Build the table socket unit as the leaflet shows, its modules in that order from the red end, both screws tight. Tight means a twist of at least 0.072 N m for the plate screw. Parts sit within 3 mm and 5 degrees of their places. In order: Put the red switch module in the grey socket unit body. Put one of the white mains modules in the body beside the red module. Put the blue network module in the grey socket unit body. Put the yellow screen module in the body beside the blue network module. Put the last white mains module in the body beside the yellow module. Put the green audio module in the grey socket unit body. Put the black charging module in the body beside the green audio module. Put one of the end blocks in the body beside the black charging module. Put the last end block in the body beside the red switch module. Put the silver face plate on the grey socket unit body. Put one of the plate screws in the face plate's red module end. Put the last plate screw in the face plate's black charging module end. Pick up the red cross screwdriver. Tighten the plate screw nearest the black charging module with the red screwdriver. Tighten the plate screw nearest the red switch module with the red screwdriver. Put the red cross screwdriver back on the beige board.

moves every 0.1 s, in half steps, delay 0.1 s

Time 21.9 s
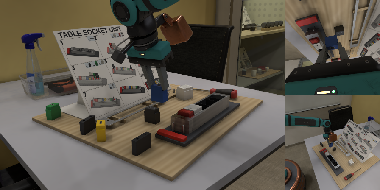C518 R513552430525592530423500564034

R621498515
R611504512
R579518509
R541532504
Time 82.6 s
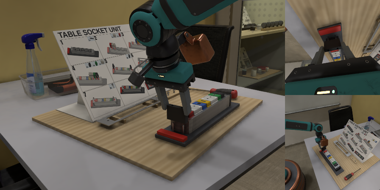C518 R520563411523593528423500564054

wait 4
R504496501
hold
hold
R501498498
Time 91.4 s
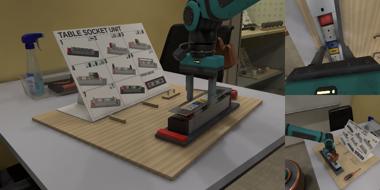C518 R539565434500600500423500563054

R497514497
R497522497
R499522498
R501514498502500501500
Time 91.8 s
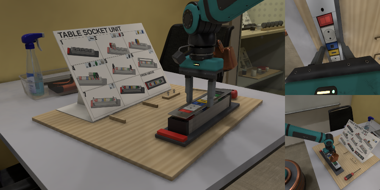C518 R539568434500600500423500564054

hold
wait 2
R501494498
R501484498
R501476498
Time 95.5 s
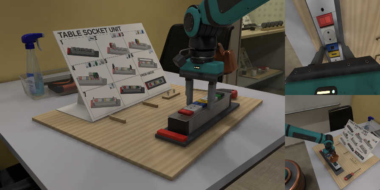C518 R539569434499600500423499564054

hold
R501502498498500499515
R501502498498500499511
hold
hold
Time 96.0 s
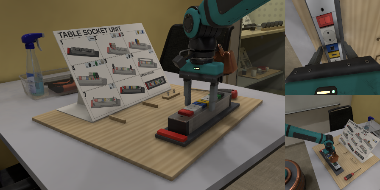C518 R539570434499600500423500563065

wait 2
R499476502
R497458510502500501486
R489456538
R478472573500500500475
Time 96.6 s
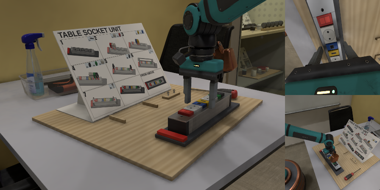C518 R539567435499600500423500564061

R472490602
R468498614500500500490
R468500614
R467500613502500501496
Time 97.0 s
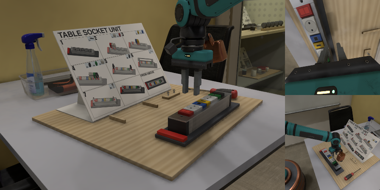C518 R534564450500600499423500563026

R466502615
R466504615
R468502616
R468504614
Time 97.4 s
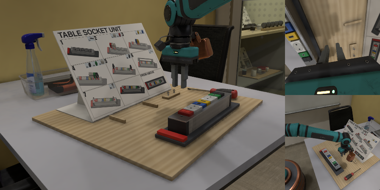C518 R528564471499600500423500563022

R471512604
R473524590
R481536557
R490542526
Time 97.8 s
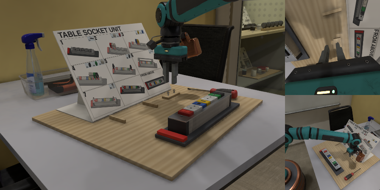C518 R523567490500600499423500563022

R498530506
hold
hold
hold
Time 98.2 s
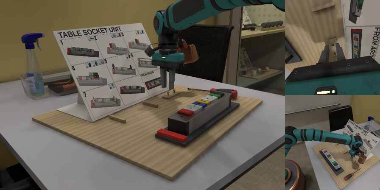C518 R521573494499600500423500563022

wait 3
R499496498
hold
hold
R501498498
hold
hold
R501508498501500498500
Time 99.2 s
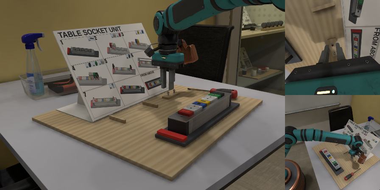C518 R521573494499600500423499563022

R501520498
R501526498
R501524498
R501514496
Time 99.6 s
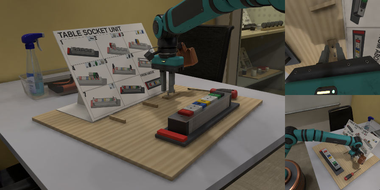C518 R521576494500600500423500563022

hold
hold
R500496500500500500478
hold
hold
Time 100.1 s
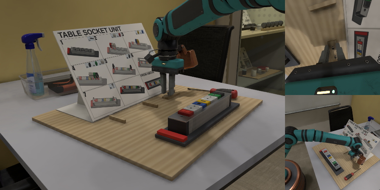C518 R521578493500600500423500563022

R501498498
hold
hold
hold
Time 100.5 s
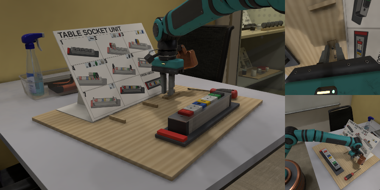C518 R521578493500600500423500563021

hold
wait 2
R501474498
R501450498
R502420492
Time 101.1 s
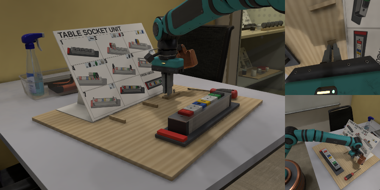C518 R521576493500600500423500563008

R501408482
R502416452
R500436421
R502464394
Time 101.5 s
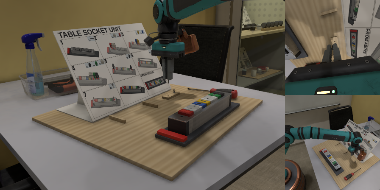C518 R521562489500600500423500563008

R504480382
R503490376
R502494373
R503494371
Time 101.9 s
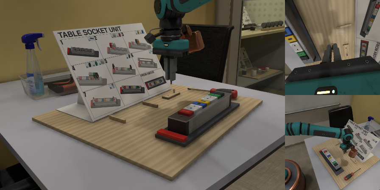C518 R522558468500600501423500563008

R504494372
R502494373
R502494373
R502494373
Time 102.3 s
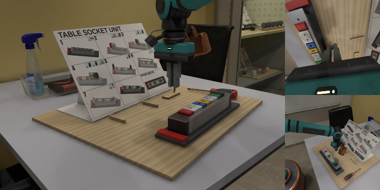C518 R522558446500600501423500564008

R504494374
R505494376
R502498386
R502512417
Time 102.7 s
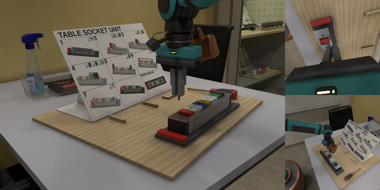C518 R523557424500600501423500564008

R502526452
R501526482
hold
hold
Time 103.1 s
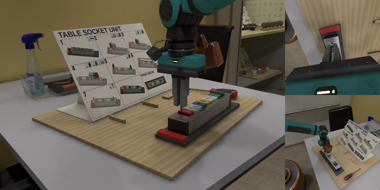C518 R523561415500600500423500563008

hold
R502502499
R505508497
R505512497
R503512497
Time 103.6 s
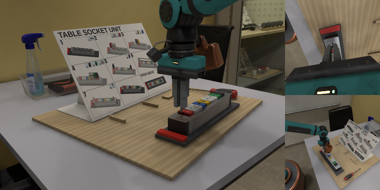C518 R523562415500600500423500563008

R502512499
R502512499
hold
R501502498
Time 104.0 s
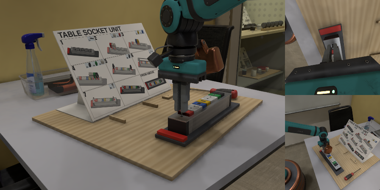C518 R523564415500600500423500563008

hold
hold
R501508498
R501518498500500500514
R502518499500500500508
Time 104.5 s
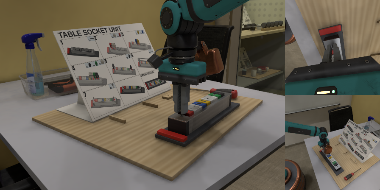C518 R523566415500600500423500563009

hold
R502500499
R501498498
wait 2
R501476502
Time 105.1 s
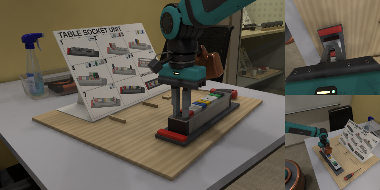C518 R523568415500600500423500563016

R502458513500500500505
R505458547
R507476583
R509494611
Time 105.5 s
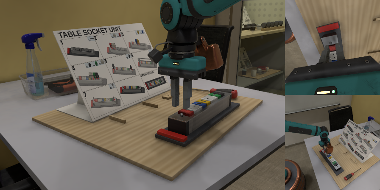C518 R524562419500600500423500563021

R508502621
R509502624
R509502624
R509502624
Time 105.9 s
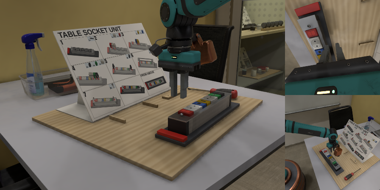C518 R525563438500600500423501563021

R510502622502500501504
R510504622
R509502624502500501497
R509504624
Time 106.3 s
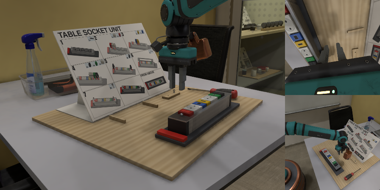C518 R526564463500600500423500563024

R509502624
R512504622
R510504622
R508512615
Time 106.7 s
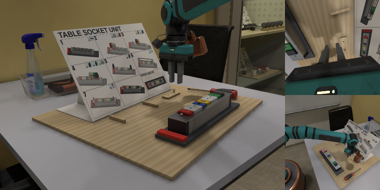C518 R528564486500600500423500563022

R507522602
R505536566
R502542530
R501530504
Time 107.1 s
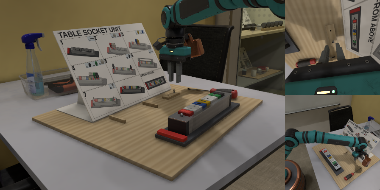C518 R529569502500600500423500563022

hold
R501502498
hold
hold
R500508500
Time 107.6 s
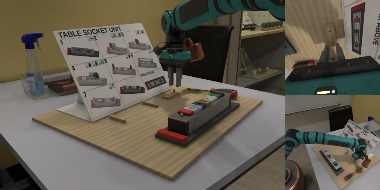C518 R529573502500600500423500563022

R500520500
R500526500
R501524498
R501512498
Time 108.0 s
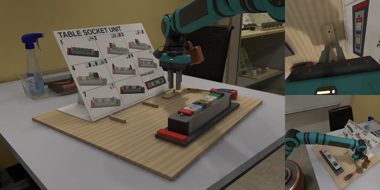C518 R529576503500600500423500563022

R501504498
hold
R501498498500500500478
hold
